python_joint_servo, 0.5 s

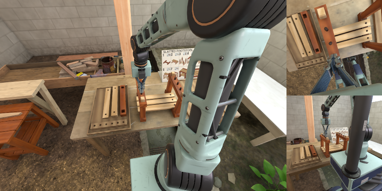R joints 17 16 30 111 -10 55 19, 456 67 984, 1 0 -100, -1 -100 0, 0. Torso joints 324. Base. Camera -4 124 1458, 65 -10 -75, -15 -99 0
arm.servo_j([0.290, 0.287, 0.522, 1.935, -0.179, 0.955, 0.328])
arm.gripper.move(0.000)
torso.move(0.324)
base.move(0.000, 0.000, 0.000)

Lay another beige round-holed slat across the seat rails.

arm.servo_j([0.180, 0.374, 0.524, 1.778, -0.217, 1.044, 0.434])
arm.gripper.move(0.040)
